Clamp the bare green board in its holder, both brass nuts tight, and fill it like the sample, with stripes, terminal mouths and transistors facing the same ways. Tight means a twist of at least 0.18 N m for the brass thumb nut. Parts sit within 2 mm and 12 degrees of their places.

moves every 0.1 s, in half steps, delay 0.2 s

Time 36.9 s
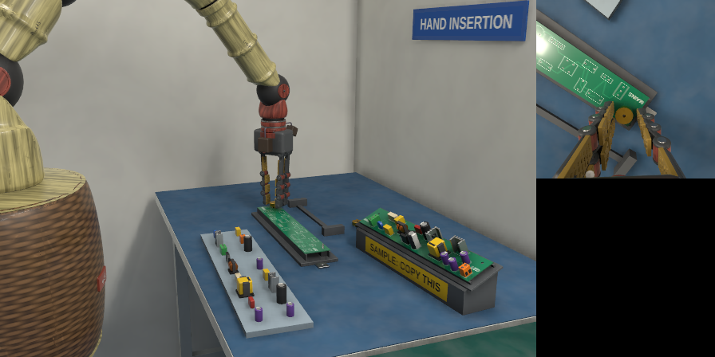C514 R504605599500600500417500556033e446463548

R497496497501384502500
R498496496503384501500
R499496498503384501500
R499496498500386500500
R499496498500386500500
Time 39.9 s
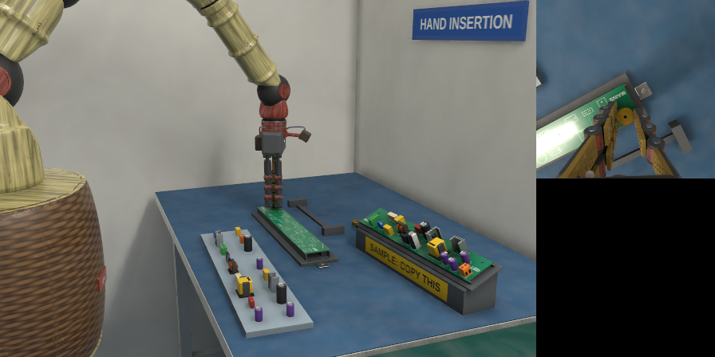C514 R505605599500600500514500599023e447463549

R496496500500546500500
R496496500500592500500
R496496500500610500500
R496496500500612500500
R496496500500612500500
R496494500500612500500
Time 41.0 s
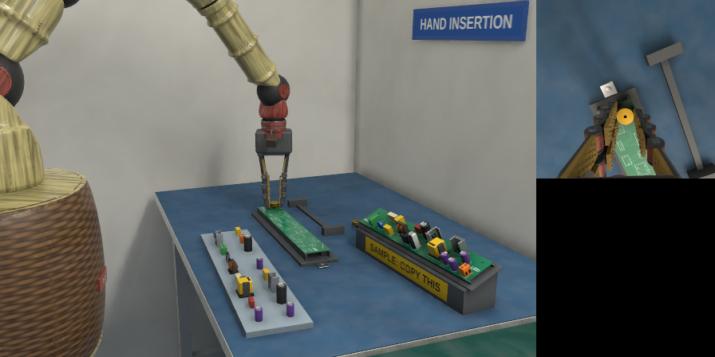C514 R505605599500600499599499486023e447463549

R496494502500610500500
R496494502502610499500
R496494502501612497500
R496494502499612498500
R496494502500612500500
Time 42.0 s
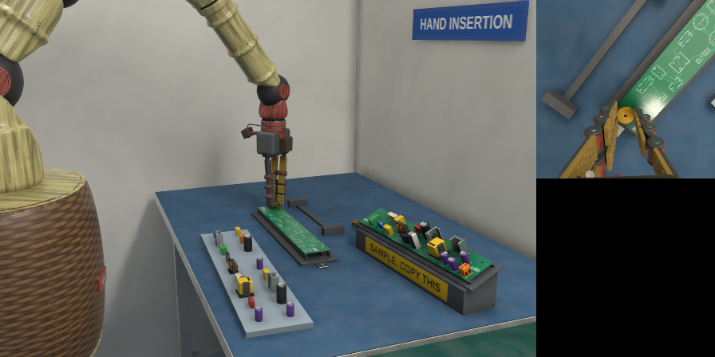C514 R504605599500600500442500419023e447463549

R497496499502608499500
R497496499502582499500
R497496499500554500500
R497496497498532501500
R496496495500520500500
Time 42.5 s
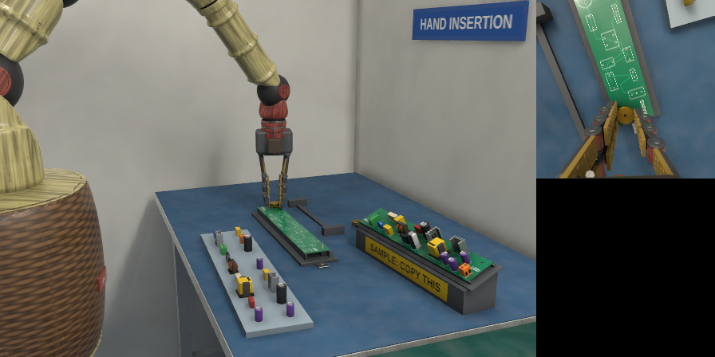C514 R505605599500600500400500501024e447463549

R496496495500512500500
hold
hold
R496496495500502500510
hold
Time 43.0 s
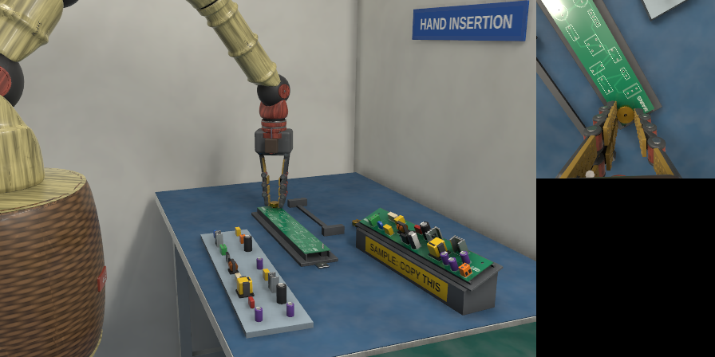C514 R505605599500600500402500518024e447463549

hold
hold
R497496497
hold
R500494500
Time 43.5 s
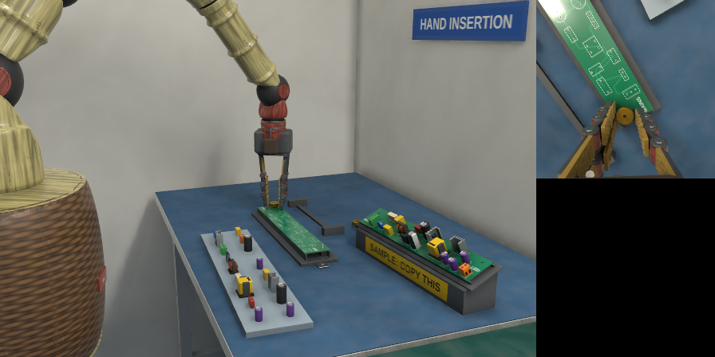C514 R504605599500600500402500519032e446463548

R499486498
R501474497
R509460491500496500500
R525452487500486500509
R545466478500454500500
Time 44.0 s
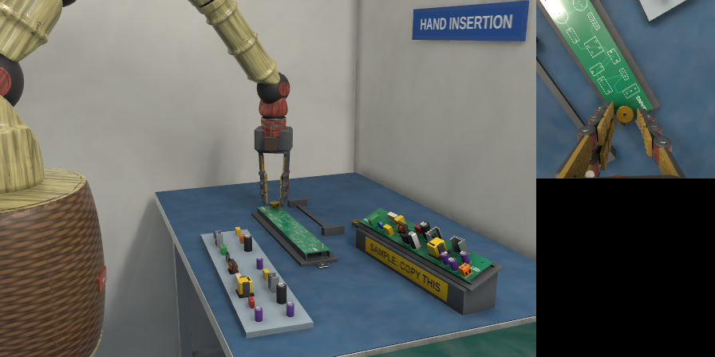C514 R505603599500600500402500519035e446461548

R561486470500420500500
R564502467501404502500
R563504469501400502500
R558504472500400500500
R553504472502400499500
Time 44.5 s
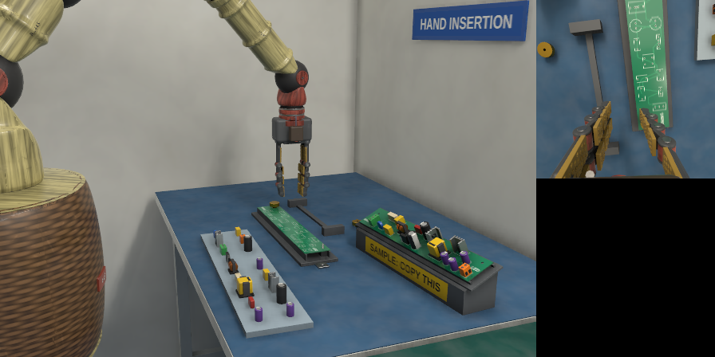C514 R518597593500600500405500467044e451462543

R554502474502400499500
R556504473501402497500
R556504473501402497500
R558504472500400500500
R559504471500400500500
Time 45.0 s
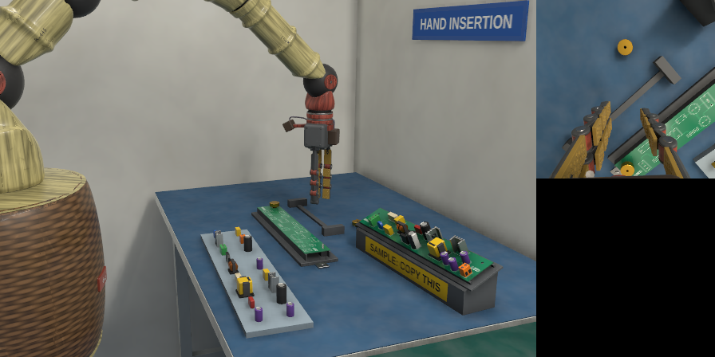C514 R534599586500600500470500404044e460469540

R559506469502404499500
R557508470502412499500
R553512472501426497500
R536516482499456498500
R517518490
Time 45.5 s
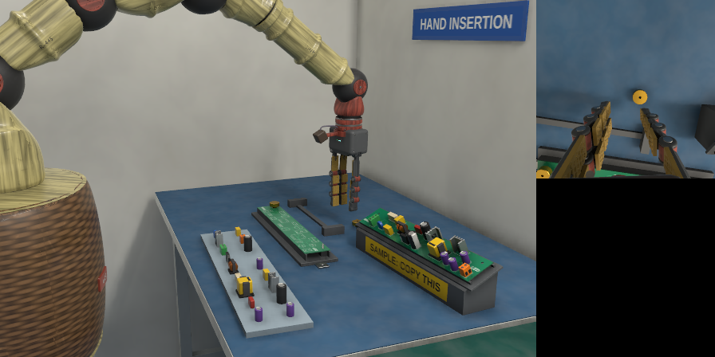C514 R550601579499600500556501417044e469479536

R505510496
hold
R497494497502500499500
hold
hold
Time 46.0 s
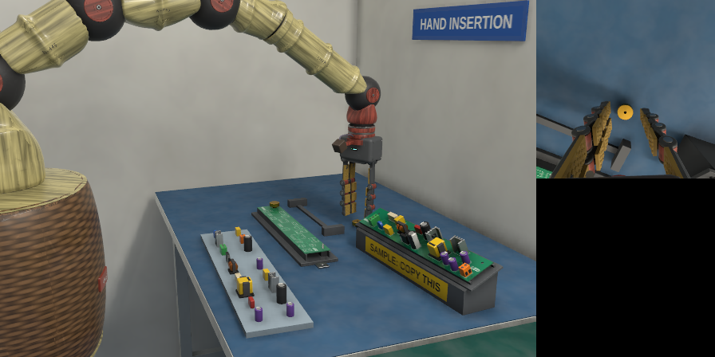C514 R556605576500600500571500430044e472485535

R497506497500500500495
R497514497
R495518498
R497516497
R497512497
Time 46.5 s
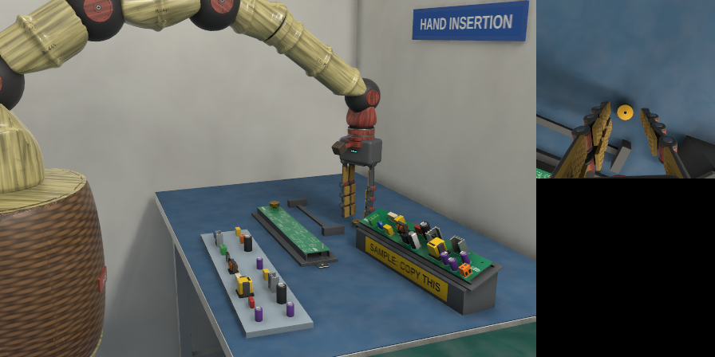C514 R556607576500600500571500430044e473486535

R498506496499500498477
R499500498
R497498499
hold
hold
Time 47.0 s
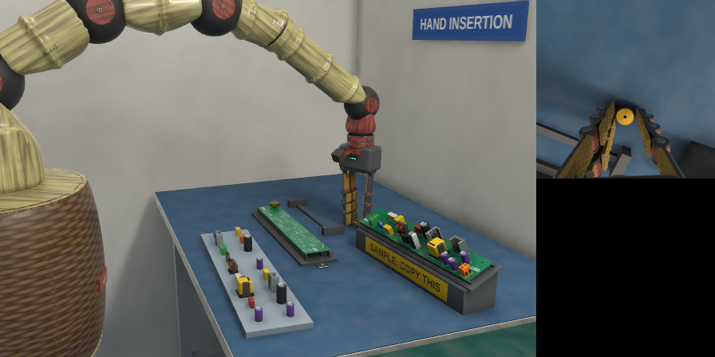C514 R555611576500600500571500430028e473488536

hold
hold
R497490497
R496480495500498500500
R489464481502488499500
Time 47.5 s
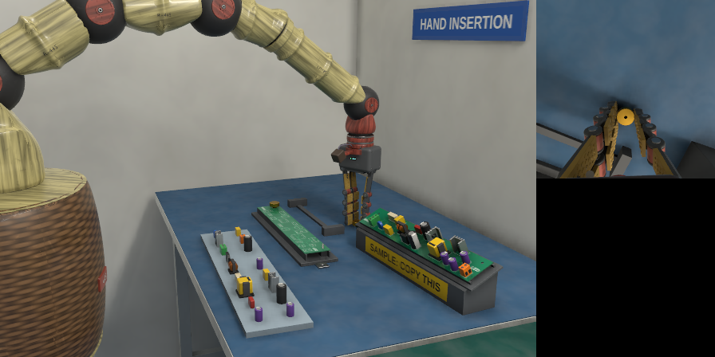C514 R555611576500600499571499430023e473489536

R479454463500472500490
R468460444501442502500
R463474431501414502500
R461486428501400502500
R463488431499396503500
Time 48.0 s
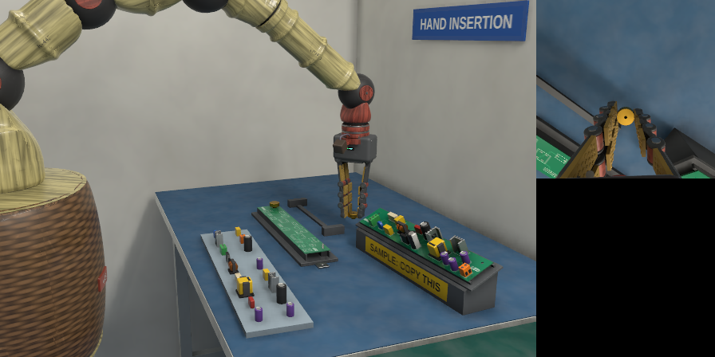C514 R551603567501600500590500457023e470477531

R464490435498396501500
R463490438500398500500
R463488438501398502500
R464486435501398502500
R463488433500396500500
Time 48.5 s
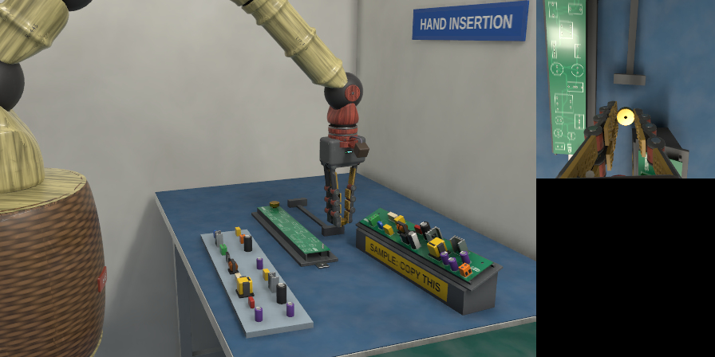C514 R541601549501600500587499549023e465465522

R463490431500398500500
R463490433498408501500
R466494439498424501500
R476506456501456502500
R485516476
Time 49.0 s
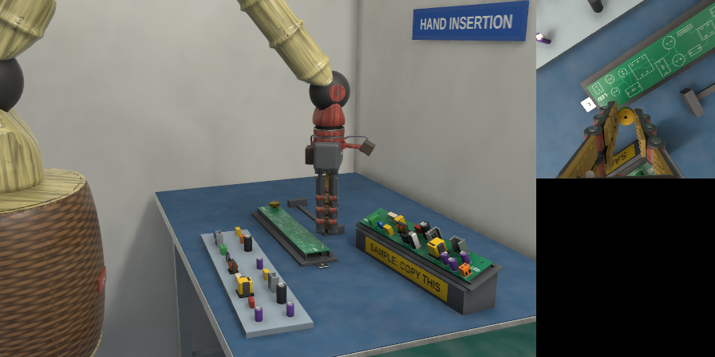C514 R532599532501600500515500599023e460456512

R493510490498498501500
hold
hold
hold
R500496496
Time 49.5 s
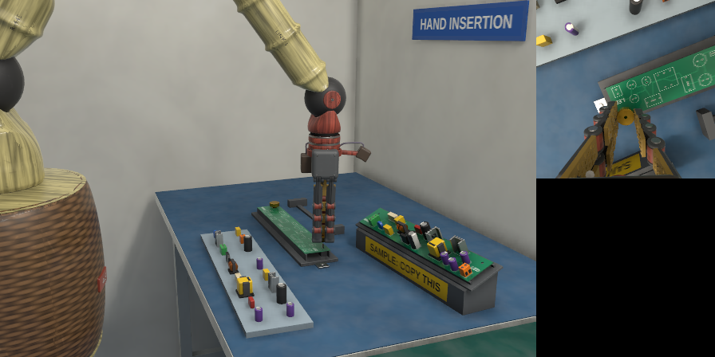C514 R529602527500600500502500600023e460455510

R499498494502500499500
R499500494
R498502496
R497504499
R497506499
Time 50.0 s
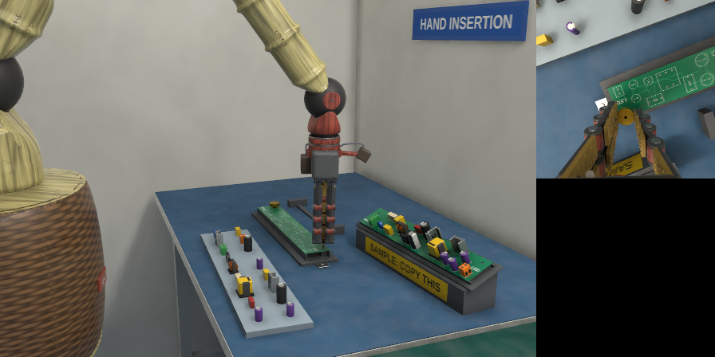C514 R530602526500600500502500600023e460455509

R497506499
R497506499
R497504499
R497502499
R497500499
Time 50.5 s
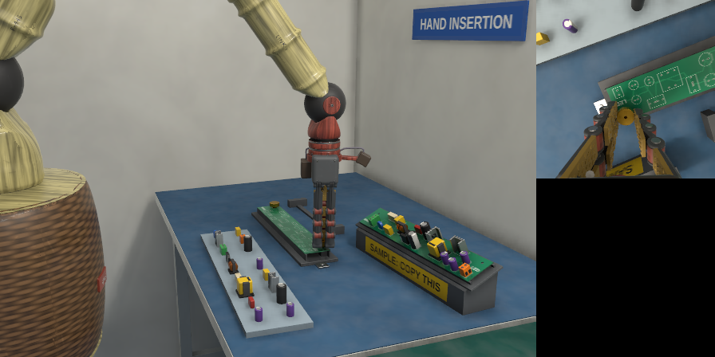C514 R530605526500600500502500600023e461457509

hold
hold
R497500499500550500500
R497500499500600500500
R497500499500618500500
R497500499500618500500
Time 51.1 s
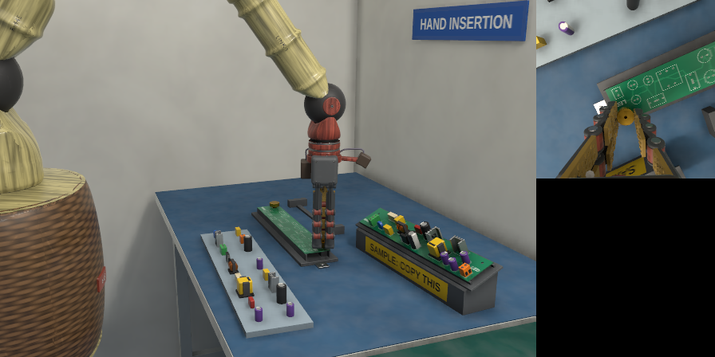C514 R530605526500600500516500599023e461457509

R497500499498620501500
R497500499498620501500
R497500499500620500500
R497500499500620500500
R497500499500620500500
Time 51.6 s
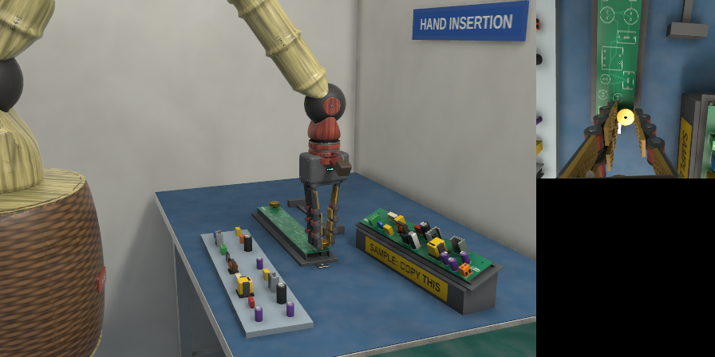C514 R530605526500600500595500530023e461457510

R497500499500620500500
R497500499500620500500
R497500499500622500500
R497500499500622500500
R496500500500620500500
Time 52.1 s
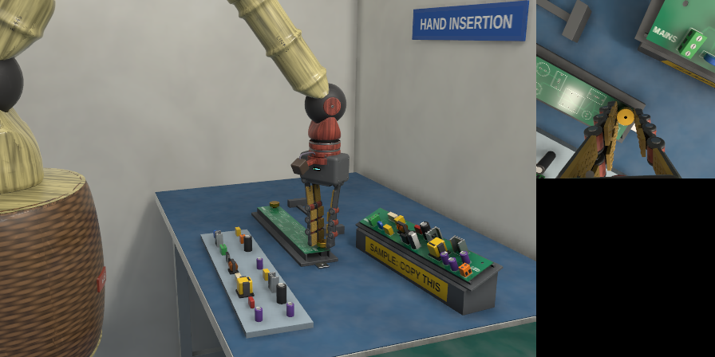C514 R530605526500600500569500428023e461457510

R496500500500620500500
R496500500498620501500
R496500500498620501500
R496500500500620500500
R496500500500620500500
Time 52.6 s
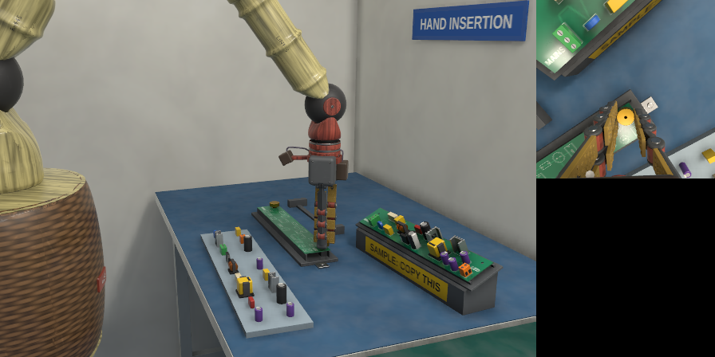C514 R530605526500600500465500406023e461457510

R496500500500620500500
R496500500500620500500
R496500500500620500500
R496500500500620500500
R496500502500620500500
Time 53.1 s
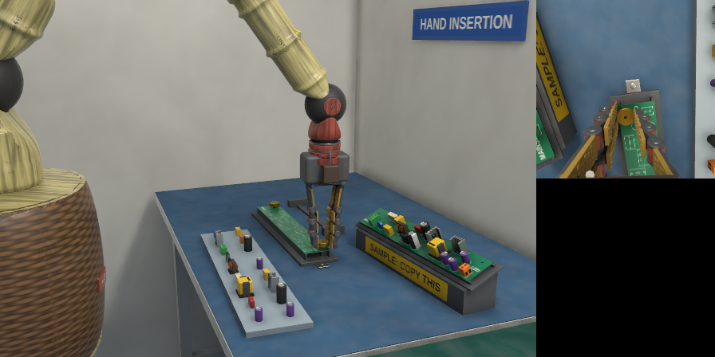C514 R530605526500600500401500490023e461457509

R498500501498620501500
R498500501498612501510
R497500499500572500500
hold
hold
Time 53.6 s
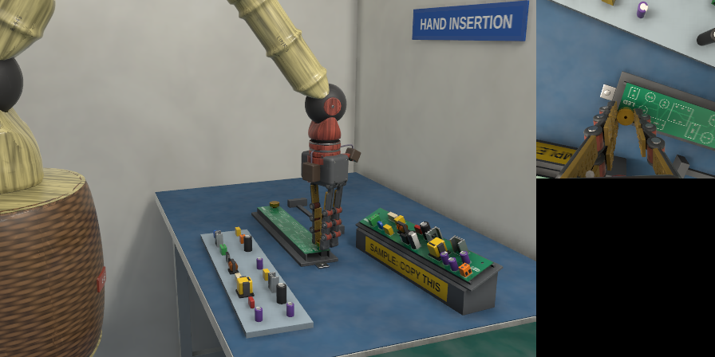C514 R530605526500600500445500583023e461458510

hold
R497496499
R497494499500494500500
R497494497500454500500
R499496498502408499500
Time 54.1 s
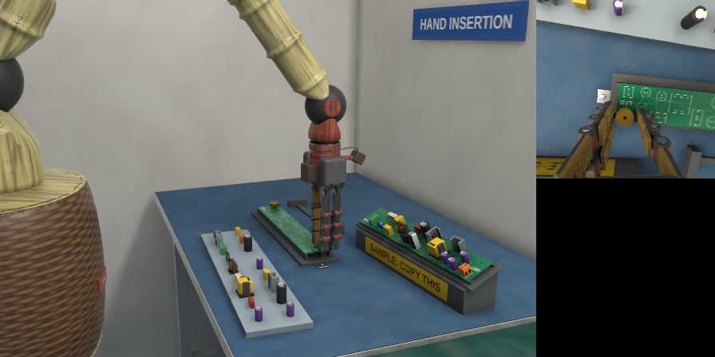C514 R530606527500600500455500589033e461458510

R499496498502388499500
R498496496502386499500
R497496497500386500500
R497498499500384500500
R497498499500384500500
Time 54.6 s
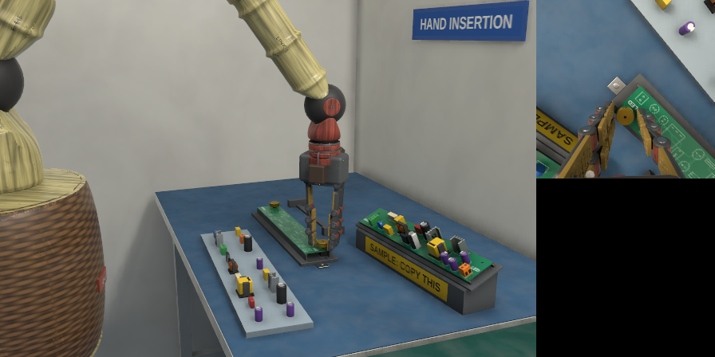C514 R530605526500600500405500532033e461457509

R499498498501386502500
R499496498503386501500
R498496496502384499500
R497496497500384500500
R497496499500386500500
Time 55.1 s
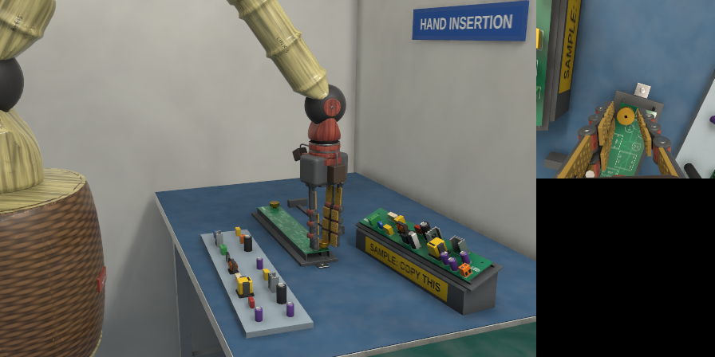C514 R530605527500600500427500432033e461458510

R499496498500386500500
R499496498500386500500
R499496498503384501500
R499496498503384501500
R498498496500386500500
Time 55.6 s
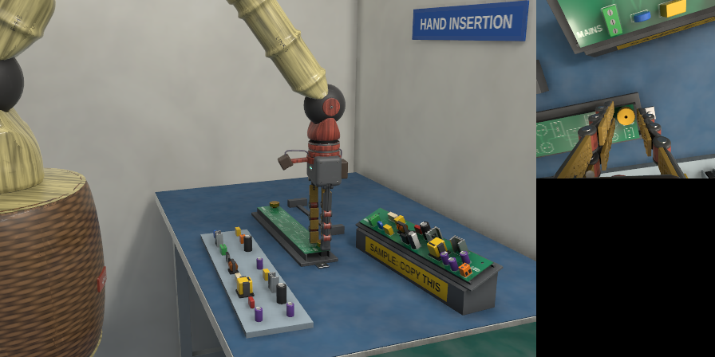C514 R530605526500600500526500403033e461457510

R497498499500386500500
R497496499502384499500
R497496499502384499500
R497496497500386500500
R499496498500386500500
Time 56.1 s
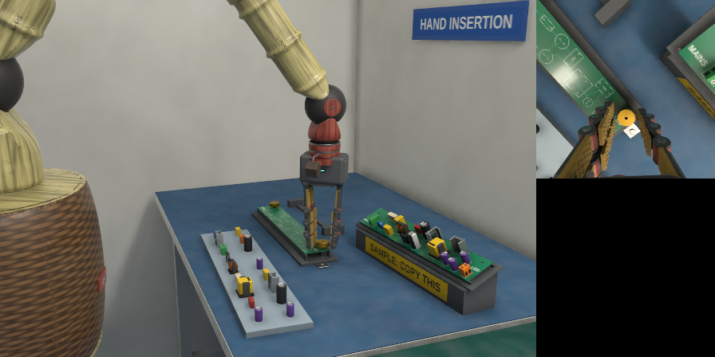C514 R530605527500600500598500478033e461458509

R499496498502386499500
R499496498502392499481
R497496497500432500500
R497496499500476500500
hold
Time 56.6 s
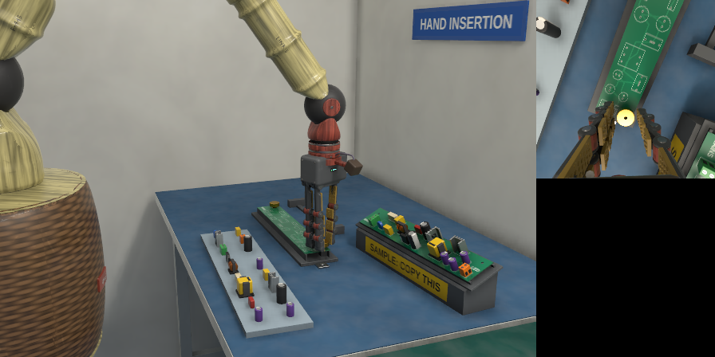C514 R530605526500600500567500574033e461458509

hold
hold
hold
hold
hold
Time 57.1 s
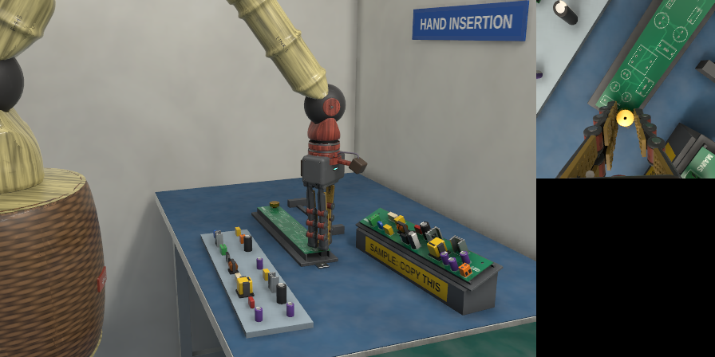C514 R530605527500600500559500581024e461458510

hold
R498498496500548500500
R498498496500596500500
R498498496500614500500
R497496497498616501500
R497496497498616501500
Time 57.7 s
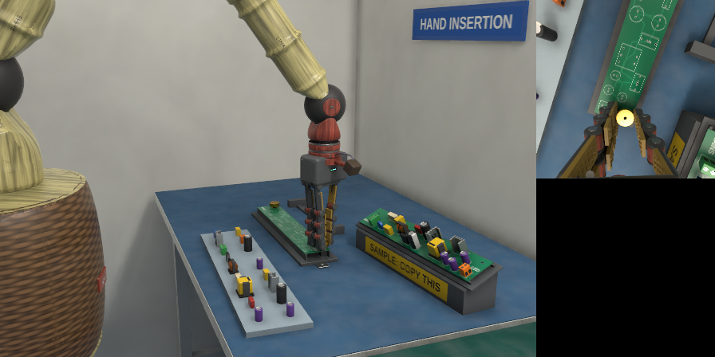C514 R530605527500600500583499556023e461458509

R497496497498616501500
R495496498500616500500
R495496498500616500500
R495496498500616500500
R495496498500616500500
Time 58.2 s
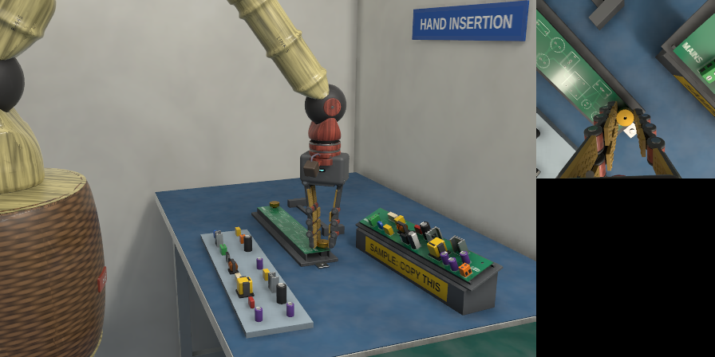C514 R530605526501600500588500453023e461457509

R495496498500616500500
R496496500498616501500
R496496500499614503500
R496496500500614500500
R496496500500616500500
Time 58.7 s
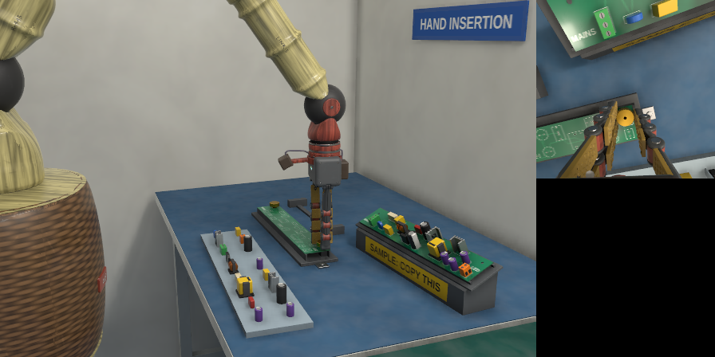C514 R530605526501600500500500400023e461457509

R496496502500616500500
R496496502500616500500
R496496502500616500500
R496496502500616500500
R498496501500616500500
